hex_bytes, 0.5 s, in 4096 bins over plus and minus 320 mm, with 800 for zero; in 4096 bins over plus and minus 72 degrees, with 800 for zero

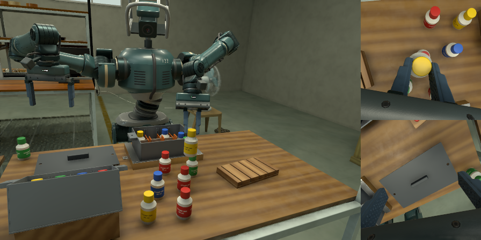R -407 218 758, -1 100 0, -100 -1 -9, 110. L 53 281 734, 2 89 -45, -100 1 -3, 27. Base. Camera 492, 2 32 95, 100 -6 0

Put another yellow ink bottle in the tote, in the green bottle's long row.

8008008008008008000005629B86D080180A7FCCF9800800800
